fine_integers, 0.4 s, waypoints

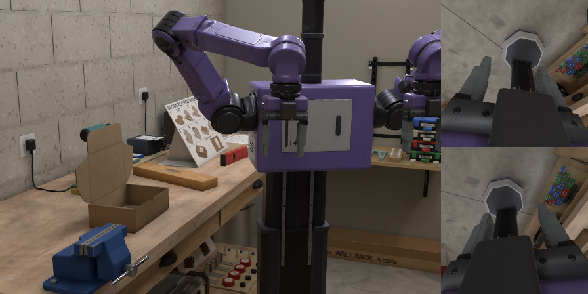R 420 -159 1206, 0 -3 -100, 0 -100 3, 70. L 417 175 1205, 0 0 -100, 0 -100 0, 70. Base. Camera 1628 -430 1487, -97 10 -22, 11 99 0
42018,-15891,120554,31128,16,1,7015,41662,17524,120531,31409,20,12,7003,0,0,0

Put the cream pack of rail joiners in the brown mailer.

42138,-16190,120450,31155,14,-6,7015,41781,17244,120518,31444,21,-3,7003,-6397,-620,1845
